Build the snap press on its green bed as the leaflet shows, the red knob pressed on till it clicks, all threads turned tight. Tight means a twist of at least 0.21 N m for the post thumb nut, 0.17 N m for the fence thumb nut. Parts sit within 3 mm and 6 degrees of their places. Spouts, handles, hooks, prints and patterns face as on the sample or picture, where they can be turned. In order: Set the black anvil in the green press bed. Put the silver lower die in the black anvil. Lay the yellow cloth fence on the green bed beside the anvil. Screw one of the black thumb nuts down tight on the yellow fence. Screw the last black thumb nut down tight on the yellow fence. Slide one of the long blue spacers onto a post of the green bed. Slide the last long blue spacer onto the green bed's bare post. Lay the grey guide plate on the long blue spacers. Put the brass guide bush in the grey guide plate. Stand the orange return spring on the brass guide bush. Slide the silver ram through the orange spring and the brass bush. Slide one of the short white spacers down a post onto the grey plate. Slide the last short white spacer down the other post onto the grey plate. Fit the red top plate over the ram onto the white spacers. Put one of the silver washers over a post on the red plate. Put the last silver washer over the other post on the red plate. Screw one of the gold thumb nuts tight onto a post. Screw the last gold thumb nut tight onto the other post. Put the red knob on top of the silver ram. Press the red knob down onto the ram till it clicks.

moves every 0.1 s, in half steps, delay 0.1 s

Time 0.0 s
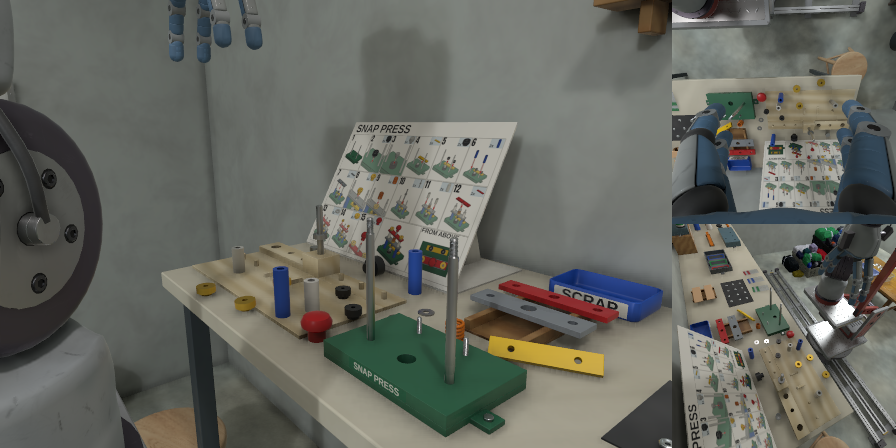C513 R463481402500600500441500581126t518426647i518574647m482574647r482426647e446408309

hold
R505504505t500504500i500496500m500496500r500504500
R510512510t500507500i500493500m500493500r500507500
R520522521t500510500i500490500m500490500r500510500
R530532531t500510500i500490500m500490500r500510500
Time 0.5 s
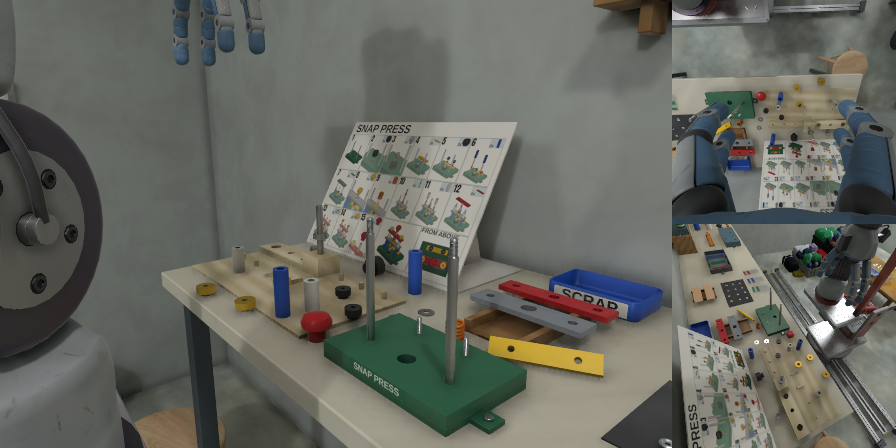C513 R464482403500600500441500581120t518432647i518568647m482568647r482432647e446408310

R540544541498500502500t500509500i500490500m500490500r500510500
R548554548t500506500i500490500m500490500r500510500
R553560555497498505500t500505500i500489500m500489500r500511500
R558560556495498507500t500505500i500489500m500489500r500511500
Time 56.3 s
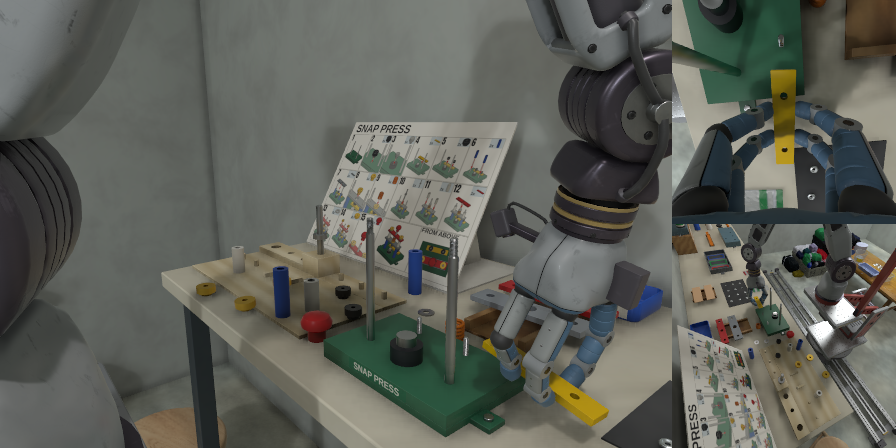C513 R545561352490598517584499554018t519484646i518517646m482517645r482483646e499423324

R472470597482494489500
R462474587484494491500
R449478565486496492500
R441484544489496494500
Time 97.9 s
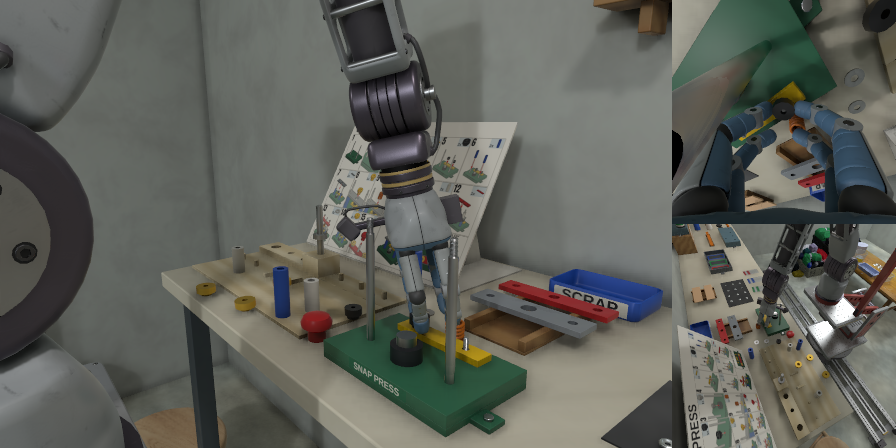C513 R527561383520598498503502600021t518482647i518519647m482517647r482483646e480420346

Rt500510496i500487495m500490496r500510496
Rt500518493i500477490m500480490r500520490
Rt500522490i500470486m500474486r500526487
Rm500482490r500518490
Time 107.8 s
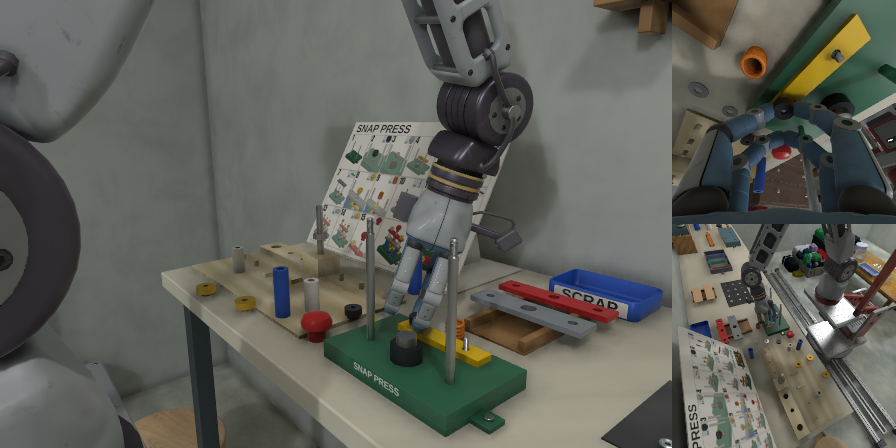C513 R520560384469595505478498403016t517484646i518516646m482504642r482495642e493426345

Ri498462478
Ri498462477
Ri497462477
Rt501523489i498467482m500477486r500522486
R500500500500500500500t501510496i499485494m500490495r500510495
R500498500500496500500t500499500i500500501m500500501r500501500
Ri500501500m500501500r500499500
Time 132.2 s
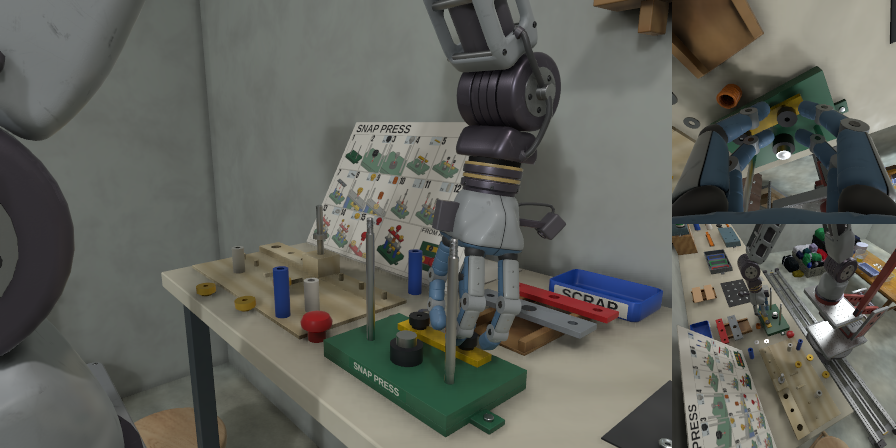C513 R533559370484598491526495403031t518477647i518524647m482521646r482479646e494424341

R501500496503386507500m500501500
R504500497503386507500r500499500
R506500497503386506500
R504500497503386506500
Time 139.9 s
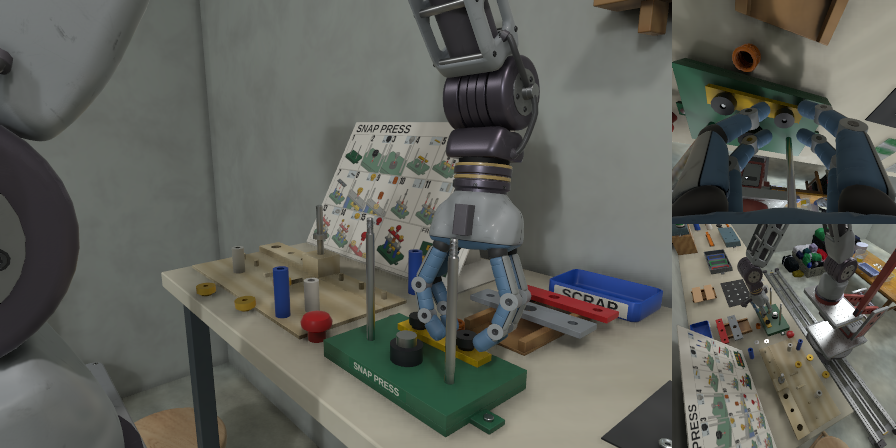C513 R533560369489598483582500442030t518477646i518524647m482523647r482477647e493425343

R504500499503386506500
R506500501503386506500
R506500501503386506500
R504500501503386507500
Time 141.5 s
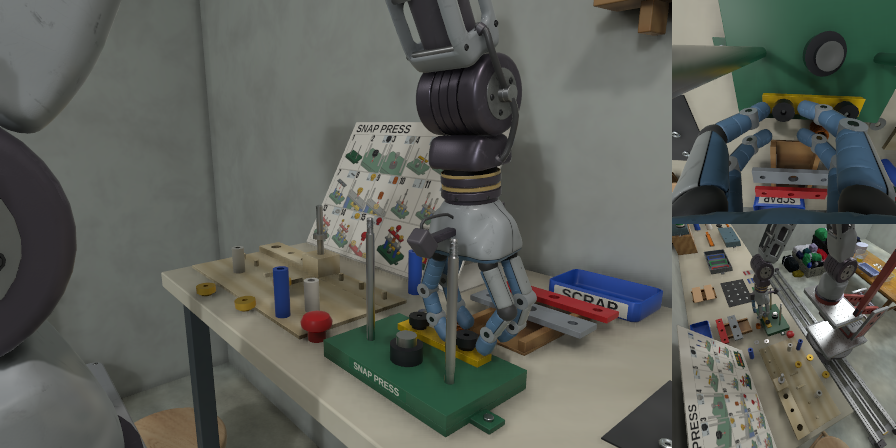C513 R537561372508600504433502575030t518477646i518523647m482523647r482477647e488421338

R500500500
hold
Ri500498500m500498500r500501500
Rt500504501i500495500m500494500r500505500
Rt500507501i500495500
Rt500505500i500495500m500494500r500505500
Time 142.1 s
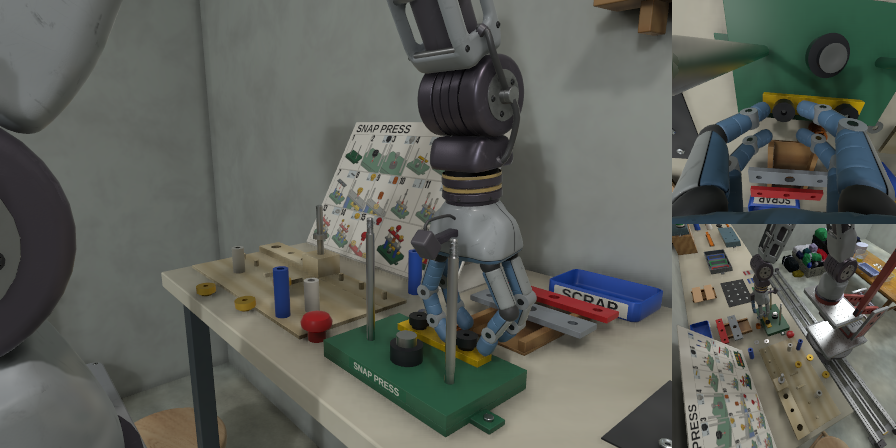C513 R537561372507600504432502574027t518478646i518522647m482521647r482478647e488421338

Rt500505500i500498500m500494500r500505500
Rt500501499i500499500r500505500
Rt500508497i500489496m500491496r500509497
Rt500516493i500478491m500482491r500518491
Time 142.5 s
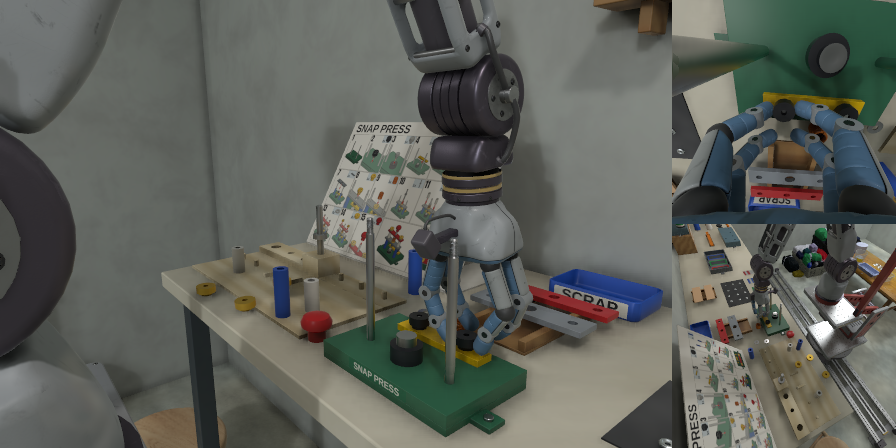C513 R537561372507600504432502574022t518482647i518520647m482514647r482485647e488421338

R500500500500502500500t500522490i500469485m500475486r500525486
R502498498500524498500m500481489r500519489
R503498495497552496500t500522490r500517491
R504496491497578496500m500483491
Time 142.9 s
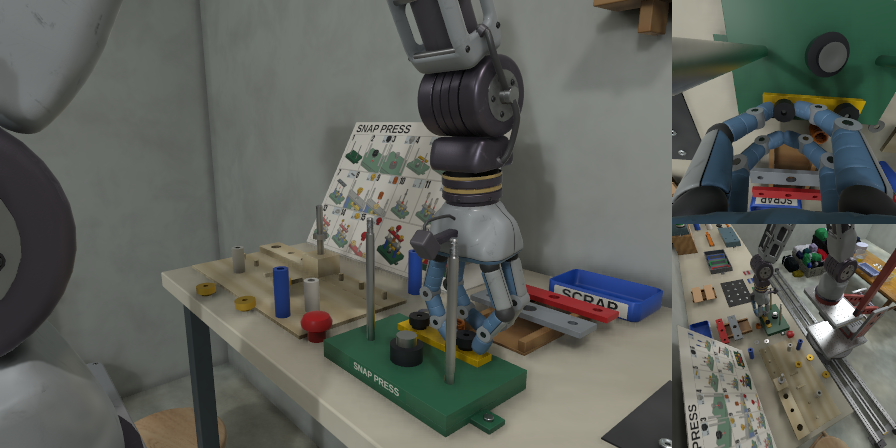C513 R537561372508600504436502577017t518484646i518518646m482505642r482494642e488421338

R504498489497590496500
R504496487497598494500
R502496487497604494500
R499496486497610493500
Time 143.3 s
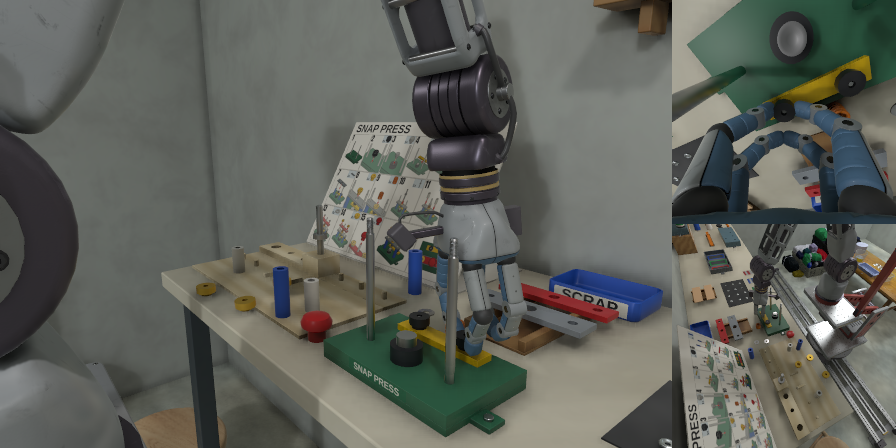C513 R538561369511599496490505599017t518484646i518518646m482504642r482494642e487421339

R495496487497616493500
R493496487495618495500
R489498488497620494500
R488498490497622494500
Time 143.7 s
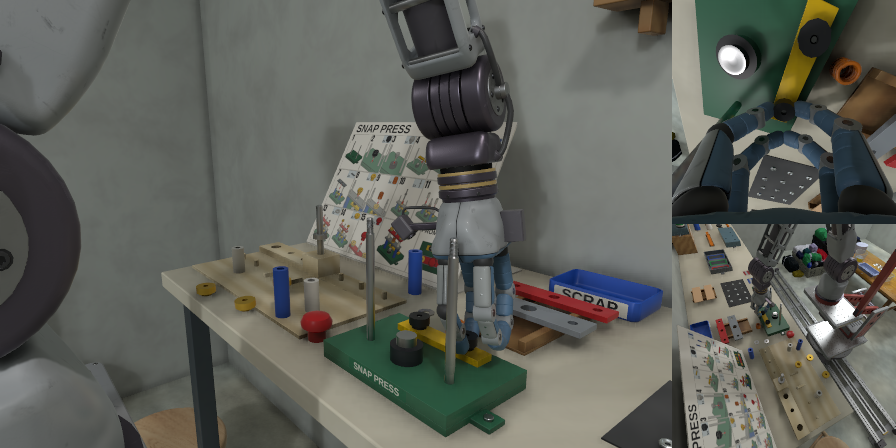C513 R537561367508599486563506578017t518484647i518517646m482504642r482494642e488422341

R487496494497622494500
R485496497497622494500
R485496499497622493500
R486498503497622494500
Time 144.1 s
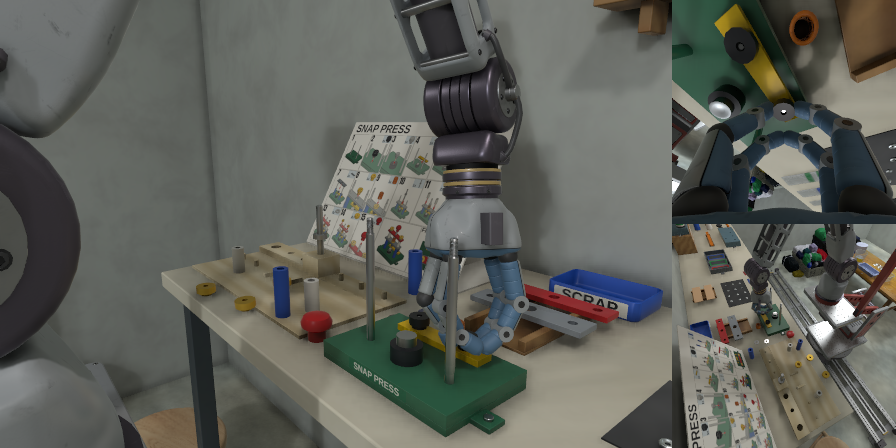C513 R534561365498598481600503506017t518484647i518517646m482505642r482494642e490423342

R487498505497622494500
R487498509497622494500
R490498510497622493500
R492498512497622493500
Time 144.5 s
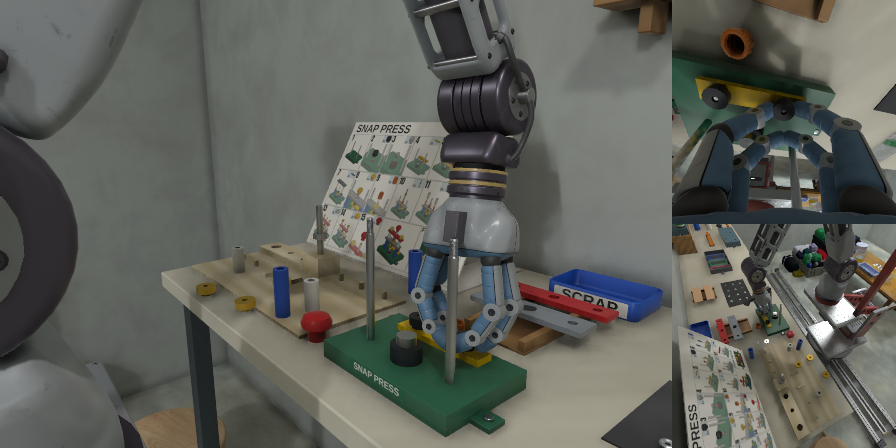C513 R531561366487598485571498430017t518484647i518517646m482505642r482494642e492424342

R494498513497622493500
R499498515497622494500
R503500514497622494500
R505498513497622493500
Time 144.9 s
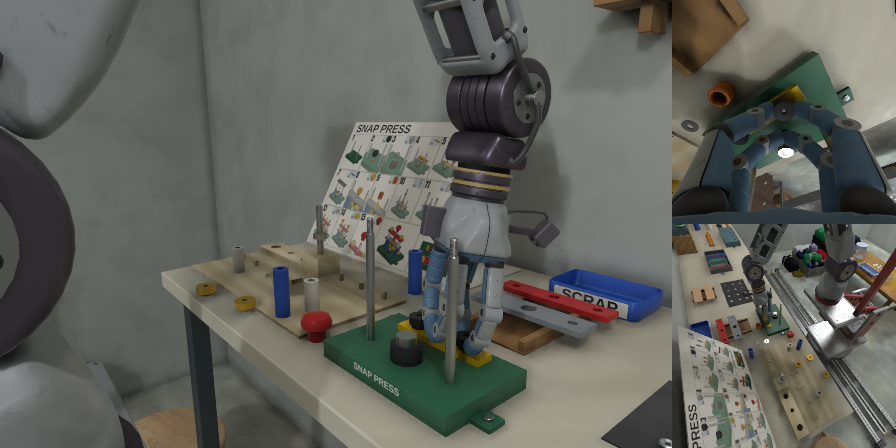C513 R529561370483598495496495400017t518484647i518517646m482505642r482494642e493424340

R506498511497622493500
R508498509497608494500
R505498505498568498500
hold
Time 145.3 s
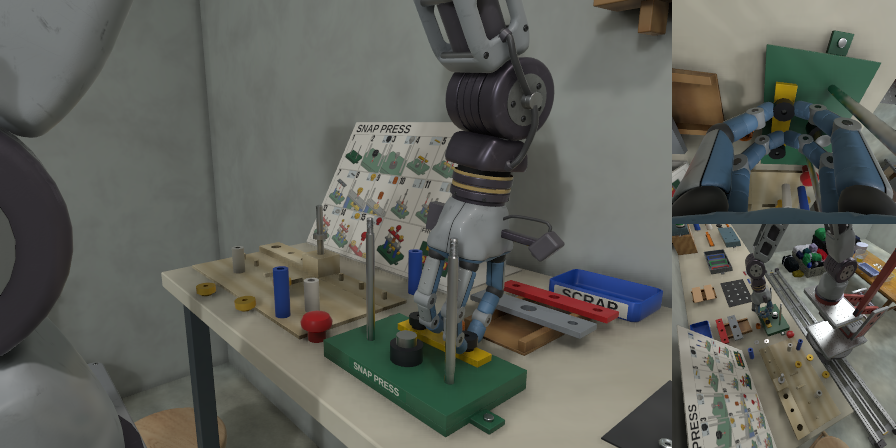C513 R531561372488599506425495434017t518484647i518517646m482505642r482494642e492422338

hold
R500496498t501520491i500474488m500484492r500515492
Rt500509497i500488496m500493497r500507497
R498496498500498500500t499500500i500499500m500499500r500501500
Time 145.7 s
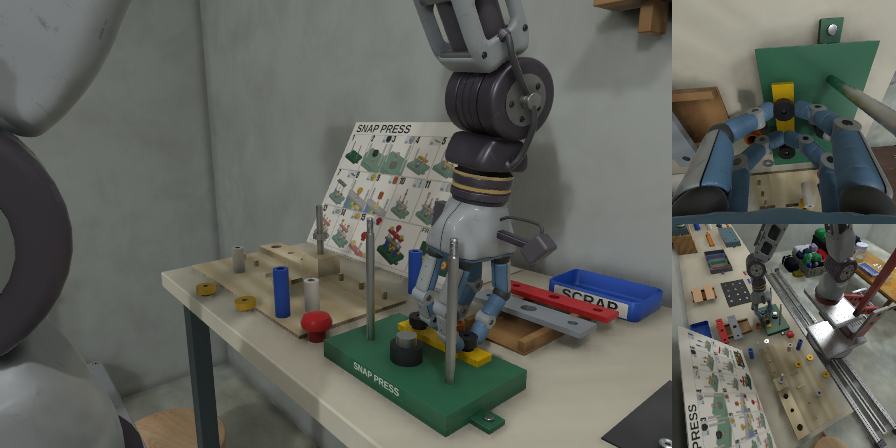C513 R531561373489599507418494444017t518484647i518517646m482505643r482494642e491422338

R498494498500494500500t500499500i500500499m500501500r500499500
R499492496500472500500i500500499
R503492493500446502500t500501499i500501499m500501499r500500499
R509494492503416504500t500499499i500502499m500501499r500499499
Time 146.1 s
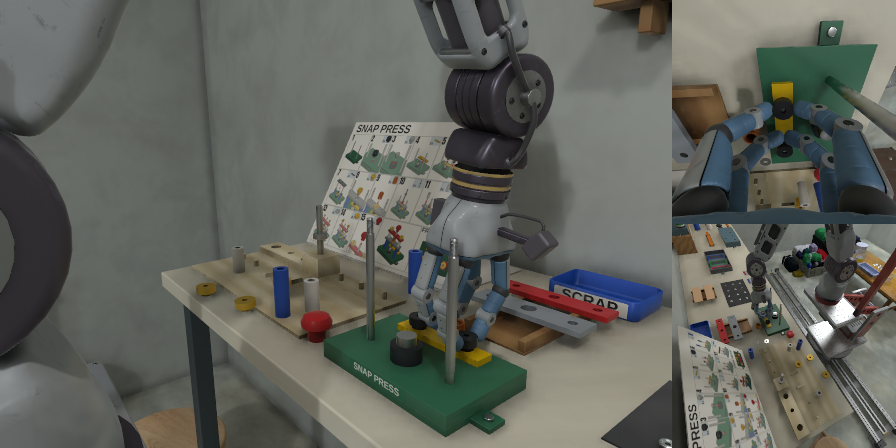C513 R531560372488599506422495438022t518481647i518519647m482507643r482492643e491422338

R511498494503398506500t500495500i500505500m500507501r500493501
R509500494503388506500t500495500i500506500m500512503r500489503
R503502495503386506500m500512503r500488503
R501502496503386507500i500501500m500509502r500491502
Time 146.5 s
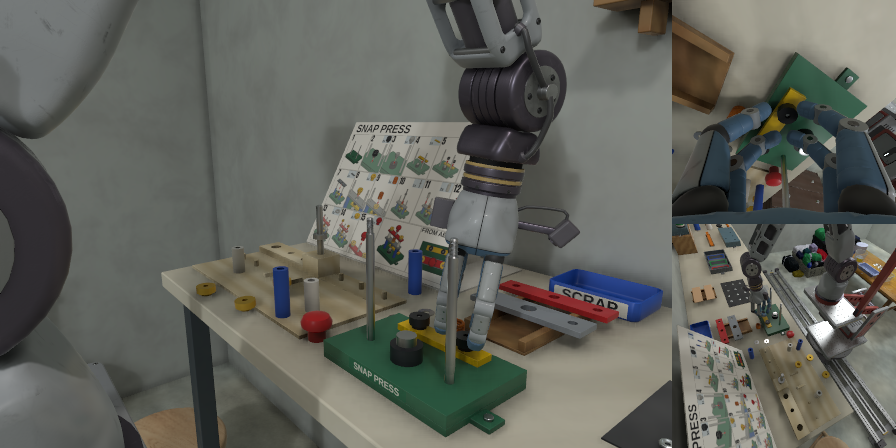C513 R533559371484599498476494403030t518478647i518523646m482513644r482487644e493424339

R501500496503386506500i500498500m500506501
R501500496503386506500r500497501
R501498496503386506500m500502501
R504500497503386506500t501500500
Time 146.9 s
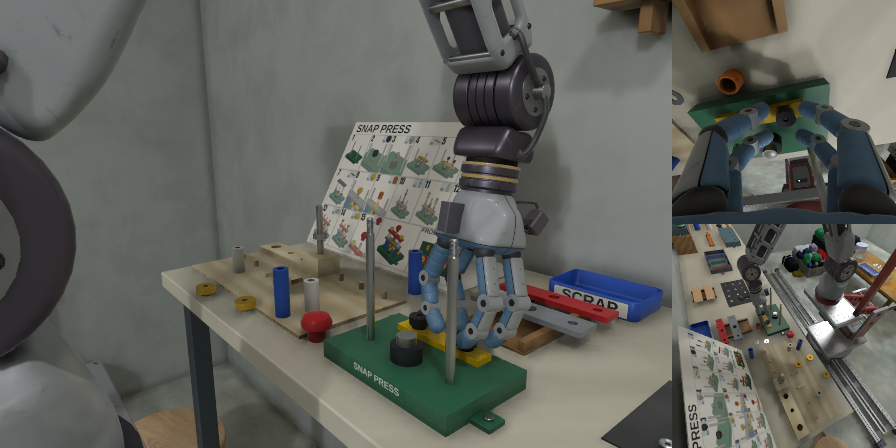C513 R533559369485598488553497415031t518477647i518524646m482522646r482478646e493425342

R504500497503386506500
R504500497503386506500
R504500499503386506500
R504500501503386506500
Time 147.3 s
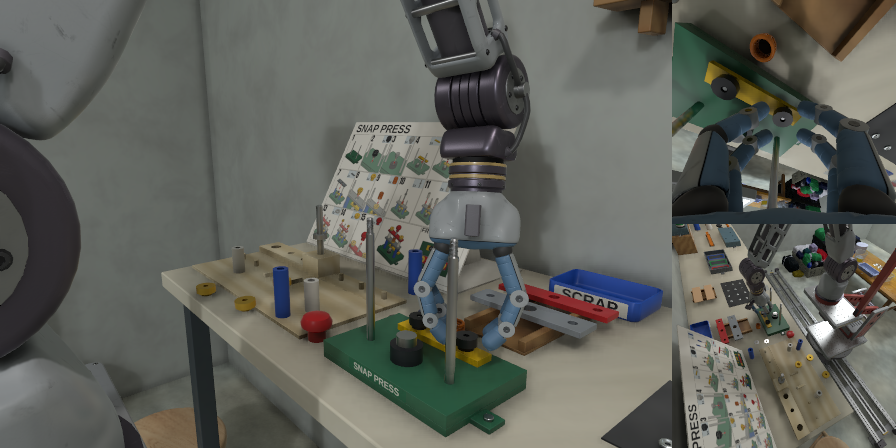C513 R534560369494598481598502478030t519477647i518523646m482523647r482478646e491424344

R504502501501386506500
R504500501503386506500
R505500503503386507500
R505500503503386507500
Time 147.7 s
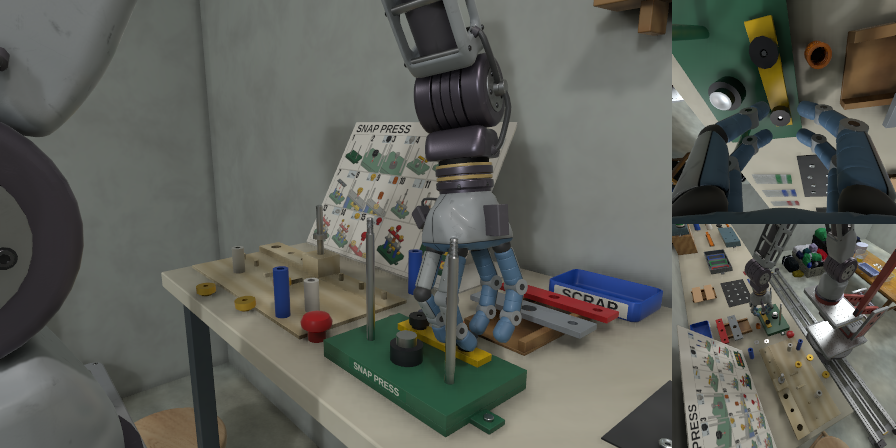C513 R535560369505598483584505555030t519477647i518523646m482523647r482478646e488422343

R503500504503388506500
R501500504503390506500
R501500506503394506500
R503502506503398506500
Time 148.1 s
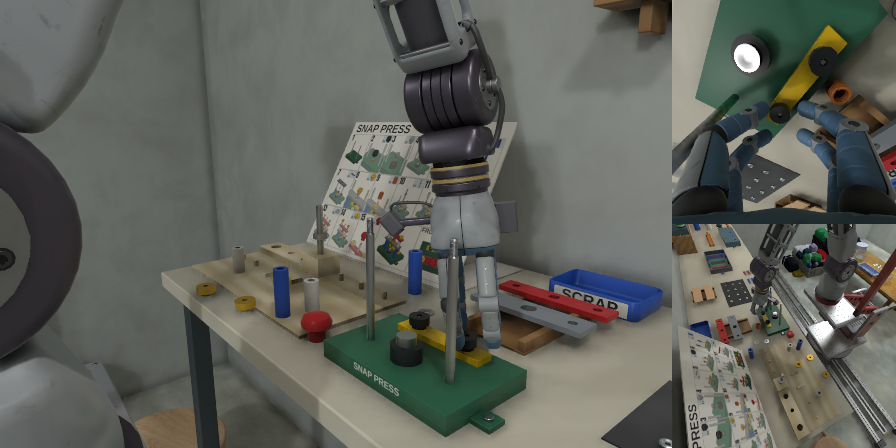C513 R536560370511599492521506598030t519477647i518523646m482523647r482478646e486420340

R505502503503402506500
R505504503501408506500
R503506504501418504500
R501508506503438504500
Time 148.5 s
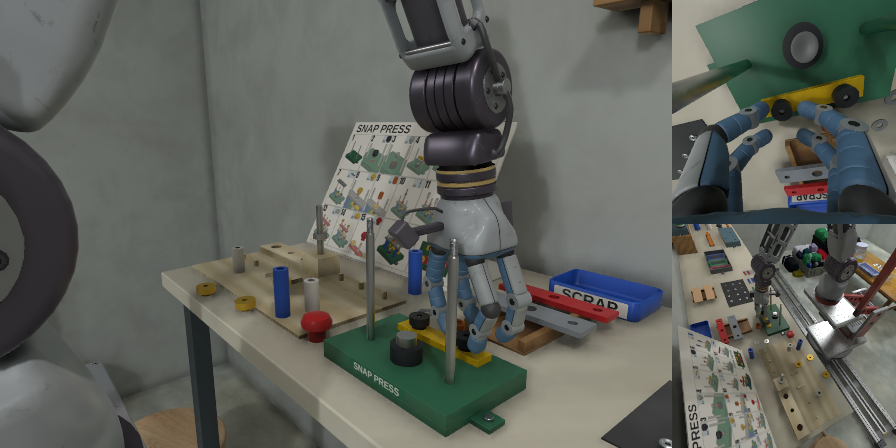C513 R537560371510600501455503589030t519477647i518523646m482523647r482478646e486420338

R499504504502468502500
hold
hold
hold
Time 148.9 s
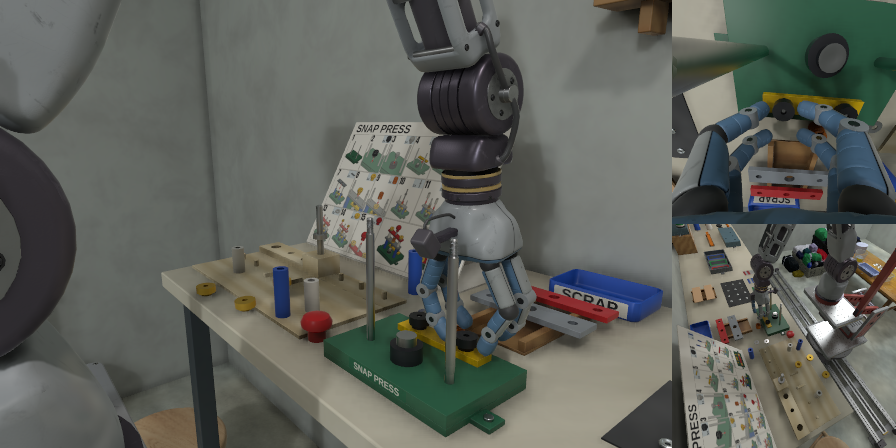C513 R537561372508600505432502573030t519477647i518523646m482523647r482478646e488420338

Rt500502500m500498500r500501500
Rt500505500i500496500m500495500r500505500
Rt500505500i500492500m500495500
Rt500505500i500494500m500495500r500505500
Rt500505500i500496500m500495500r500505500
